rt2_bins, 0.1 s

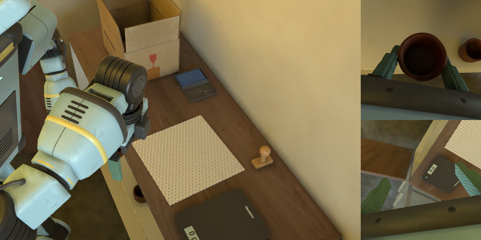R 427 64 1143, 0 0 -100, 0 100 0, 110. L 147 455 573, 55 37 -75, 56 -83 0, 66. Camera 699 -421 1840, -21 64 -73, 94 34 2

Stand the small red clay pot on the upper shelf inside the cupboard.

0 128 128 128 128 128 128 0 134 134 113 130 128 133 127
